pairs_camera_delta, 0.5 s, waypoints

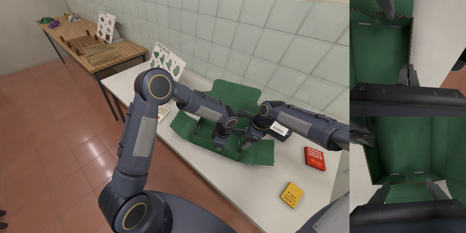R 354 115 698, -7 63 77, 43 -68 59, 86. L 223 155 699, 10 70 71, -44 67 -59, 2. Base. Camera 683, 0 -67 -74

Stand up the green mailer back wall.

R: position x=-2 y=+15 z=+7 rotation rx=-2.6 ry=-0.9 rz=+1.4 | L: position x=+0 y=+6 z=+5 rotation rx=-0.6 ry=+0.1 rz=+0.2 grip=-2 | base forward=+0 left=+0 turn_left=+0.0
